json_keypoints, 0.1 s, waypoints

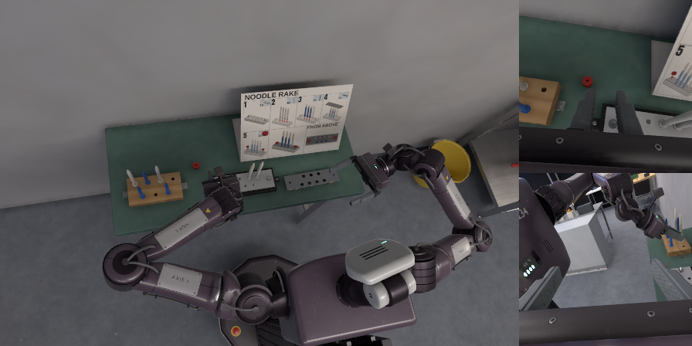R 342 -107 358, -27 95 -18, 94 22 -25, 110. L 481 251 180, 73 8 -68, 12 -99 1, 24. Base. Camera 86 350 1334, 31 -20 -93, -16 -97 16
{"right": {"points": [374.5, -220.7, 379.0, 280.7, -121.7, 373.8, 403.2, -92.7, 341.3]}, "left": {"points": [392.7, 241.4, 261.3, 483.0, 229.4, 180.2, 478.0, 273.0, 179.9]}, "base": [0.0, 0.0, 0.000]}

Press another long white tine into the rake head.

{"right": {"points": [374.9, -220.9, 378.8, 281.1, -121.9, 373.5, 403.6, -92.9, 341.2]}, "left": {"points": [393.5, 275.2, 260.2, 483.3, 257.8, 179.5, 481.2, 301.6, 179.6]}, "base": [-0.1, -0.1, 0.000]}
